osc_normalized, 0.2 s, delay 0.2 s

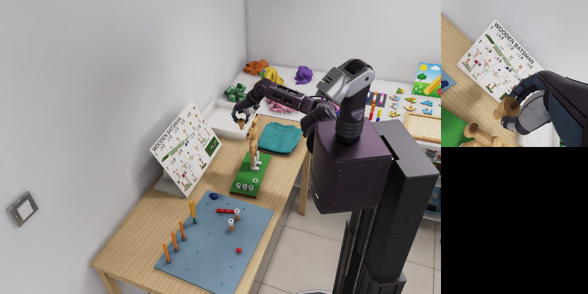R 265 -624 335, 0 0 -100, 90 -43 0, 26, tips 12 20 104, 20 59 105, 5 58 105, -9 36 47, -18 35 43. Base. Camera 392 758 1335, -1 -77 -63, -99 8 -8

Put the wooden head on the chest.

[-0.139, -0.088, -0.005, -0.011, -0.005, 0.013, 0.72, 0.000, 0.000, 0.000, 0.000, 0.000, 0.000, 0.000, 0.000, 0.000, 0.000, 0.000, 0.000, 0.000, 0.000, 0.000, 0.000, 0.000, 0.000]
